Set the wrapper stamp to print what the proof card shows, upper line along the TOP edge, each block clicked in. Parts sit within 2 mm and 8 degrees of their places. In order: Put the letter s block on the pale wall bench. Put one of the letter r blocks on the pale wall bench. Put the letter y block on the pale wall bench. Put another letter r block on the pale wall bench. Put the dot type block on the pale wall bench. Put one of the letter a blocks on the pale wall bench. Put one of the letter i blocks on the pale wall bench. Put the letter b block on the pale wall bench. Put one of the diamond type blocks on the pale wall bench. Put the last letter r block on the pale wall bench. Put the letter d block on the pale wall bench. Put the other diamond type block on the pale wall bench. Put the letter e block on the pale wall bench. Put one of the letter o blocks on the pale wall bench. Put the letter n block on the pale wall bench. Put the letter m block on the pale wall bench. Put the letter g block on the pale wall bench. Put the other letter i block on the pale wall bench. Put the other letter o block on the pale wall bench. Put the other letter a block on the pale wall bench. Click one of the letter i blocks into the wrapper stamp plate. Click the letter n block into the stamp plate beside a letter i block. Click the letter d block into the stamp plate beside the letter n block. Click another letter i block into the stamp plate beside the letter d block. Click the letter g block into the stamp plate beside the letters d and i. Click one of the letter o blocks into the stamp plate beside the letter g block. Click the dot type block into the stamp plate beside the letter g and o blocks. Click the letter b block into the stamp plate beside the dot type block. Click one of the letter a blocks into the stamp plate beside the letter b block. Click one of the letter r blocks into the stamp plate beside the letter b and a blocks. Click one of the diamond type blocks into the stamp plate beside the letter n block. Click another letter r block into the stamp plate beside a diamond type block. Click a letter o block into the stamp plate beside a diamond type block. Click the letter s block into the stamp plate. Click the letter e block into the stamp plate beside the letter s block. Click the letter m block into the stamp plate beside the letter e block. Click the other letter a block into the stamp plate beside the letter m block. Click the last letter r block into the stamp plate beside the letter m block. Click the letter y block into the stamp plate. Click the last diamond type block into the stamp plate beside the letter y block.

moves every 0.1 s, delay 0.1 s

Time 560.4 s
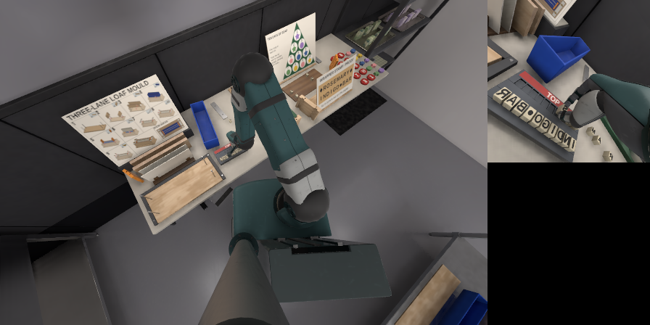C568 R485712363500600504448497585003t516534624i516561625m506545563e506572334 E497568

R500504500
R500504500
hold
hold
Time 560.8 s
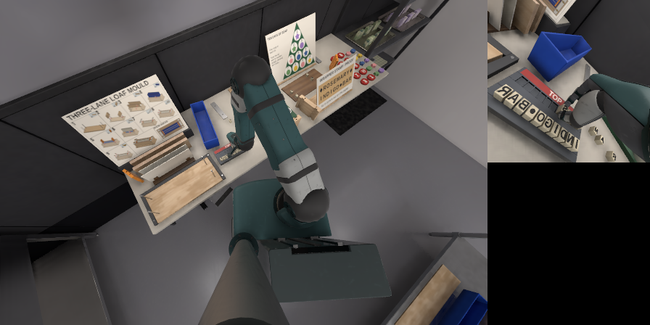C568 R485713363500600504448497585003t516534624i516561625m506545563e505573334 E497568

hold
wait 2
R500501500500500500500
R500502500
R500504500
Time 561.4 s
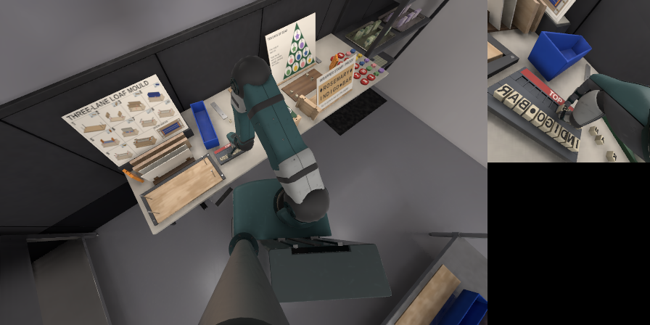C568 R485714363500600504448496585003t516534624i516560625m506545563e505574335 E497568

R500506500
R500508500
R500509500
R500509500
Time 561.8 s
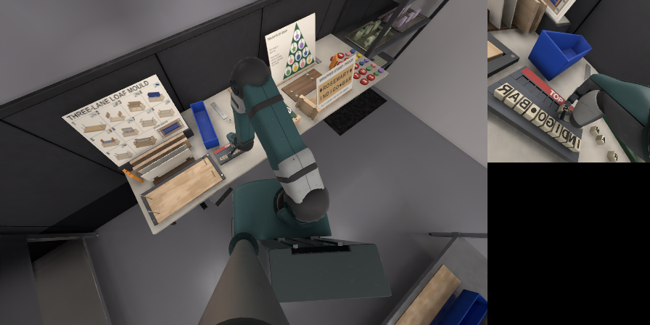C568 R484714364500600505448496585003t516534624i516560625m506545563e505575336 E497568

R500510500t503531486
hold
R500509500
R500506500
R500503500
R500501500
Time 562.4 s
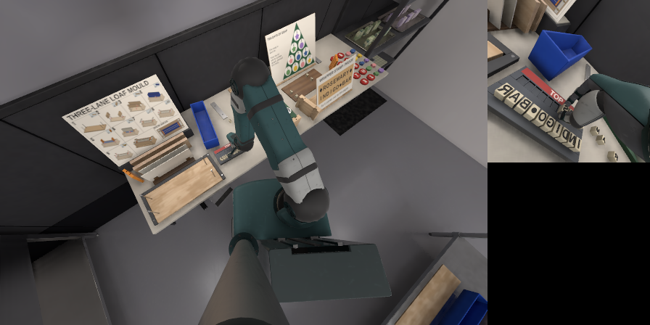C568 R484714364500600504448496585003t515534624i516560625m506545563e505574335 E497568

R500499500
hold
hold
hold
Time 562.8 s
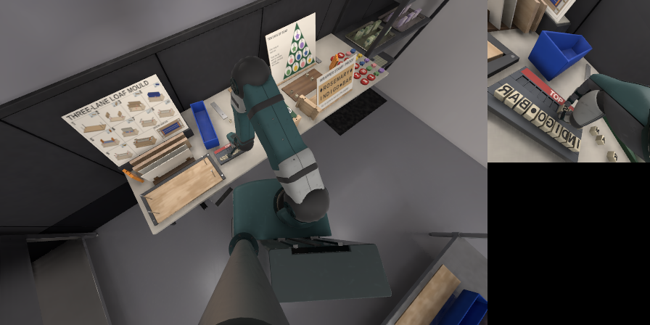C568 R484714363500600504448496585004t515533624i516561625m506545563e505574335 E497568

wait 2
Rt501516495i502484494
Rt500499500i500499500
Rt500498500i500502500
Rt500496500i500504500
R501500500t500493500i500507500m500500502
Rt500493500i500508500m500501504
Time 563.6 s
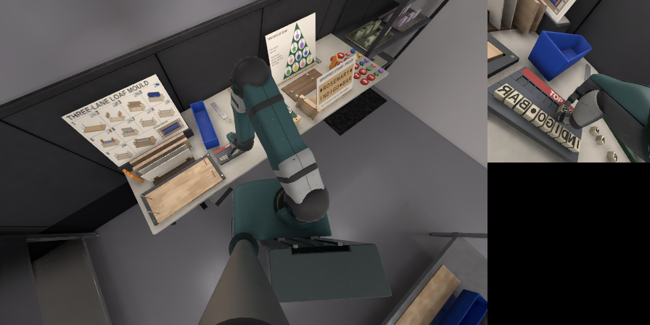C568 R485714363500600504448497585011t515529624i516565626m506545563e505574335 E497568

Rt500496500i500504500m500499504
Rm500498508
R500495499m500498507
R500485499t500498501m500500502
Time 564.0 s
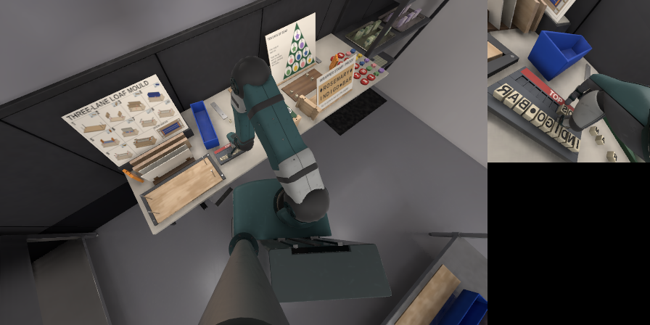C568 R485712363500600504448497585015t515526624i516569626m507543572e505573334 E497568

R499476505i499499500m500500502
R499471513500501500500m500500502
R497476525499503500500t500501500m500500502
R495487539499504500500m500500502
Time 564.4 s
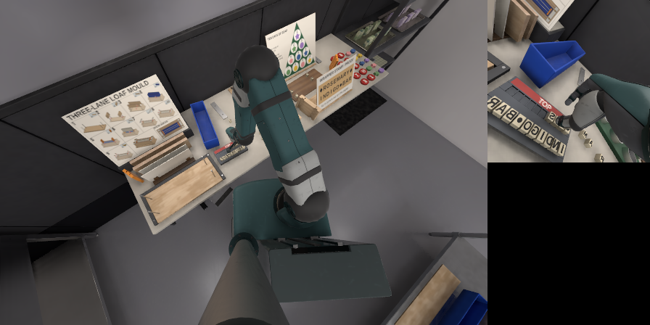C568 R484702369500600504450497586016t515525625i515569626m507543573e509564330 E497568

R495495549499504500500
R495500551499504500500
R495502550499504500500
R495504549499503500500
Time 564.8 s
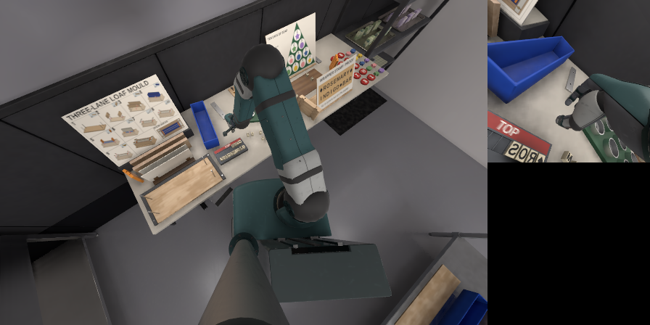C568 R481702390501600502455499589015t515525625i515568626m507543574e511568334 E497568

R496505546500503500500
R497506539500502500500
R498507530500502500500
R499509521
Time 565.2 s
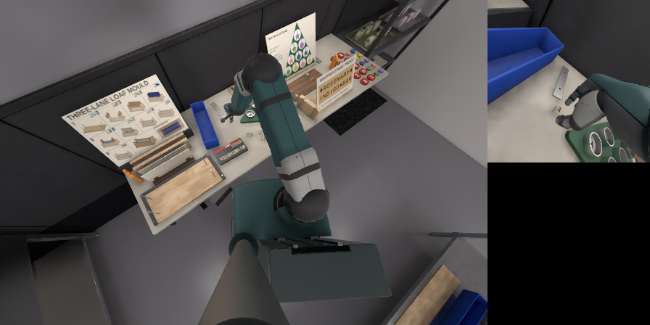C568 R479705408501600500459500591015t515525625i515568626m507543574e512577340 E497568

R499510514
R499510508
R500510504500500500500
R500508502
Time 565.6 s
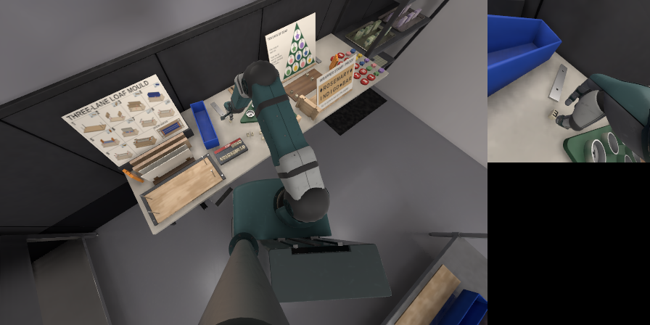C568 R478709412502600500459500591015t515525625i515568626m507543574e512583342 E497568

R500505500
R500502500
hold
hold
